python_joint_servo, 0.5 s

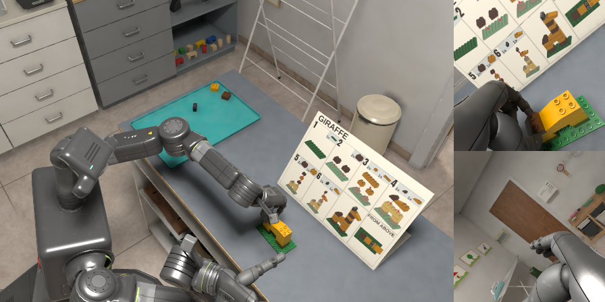R joints 77 19 13 133 -20 -101 77, 451 -447 423, 99 -11 6, -12 -99 10, 96, tips 15 -12 123, 21 106 124, 4 106 125, -13 107 122, -28 104 102. L joints 109 -7 -87 65 60 -93 85, 600 -110 84, -1 -1 -100, -96 -27 1, 17, tips 15 -25 124, 16 -68 125, 7 -45 63, -10 -43 56, -22 -42 51. Torso joints 160. Base. Camera 220 -716 1174, 24 62 -75, 94 -35 0
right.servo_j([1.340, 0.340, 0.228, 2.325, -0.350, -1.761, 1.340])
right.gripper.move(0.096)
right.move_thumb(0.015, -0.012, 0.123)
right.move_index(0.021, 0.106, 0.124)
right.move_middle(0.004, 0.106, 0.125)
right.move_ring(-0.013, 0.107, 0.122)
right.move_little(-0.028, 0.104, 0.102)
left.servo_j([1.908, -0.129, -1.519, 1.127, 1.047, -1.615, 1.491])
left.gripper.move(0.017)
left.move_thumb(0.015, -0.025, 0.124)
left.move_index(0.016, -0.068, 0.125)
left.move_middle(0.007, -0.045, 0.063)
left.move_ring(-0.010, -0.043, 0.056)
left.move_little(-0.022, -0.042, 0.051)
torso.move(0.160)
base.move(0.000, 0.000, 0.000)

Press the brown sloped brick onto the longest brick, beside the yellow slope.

right.servo_j([1.342, 0.340, 0.227, 2.327, -0.350, -1.764, 1.339])
left.servo_j([1.908, -0.128, -1.518, 1.131, 1.048, -1.616, 1.492])
left.gripper.move(0.029)
left.move_thumb(0.015, -0.016, 0.124)
left.move_index(0.016, -0.078, 0.125)
left.move_middle(0.007, -0.043, 0.070)
left.move_ring(-0.010, -0.042, 0.060)
left.move_little(-0.021, -0.039, 0.054)
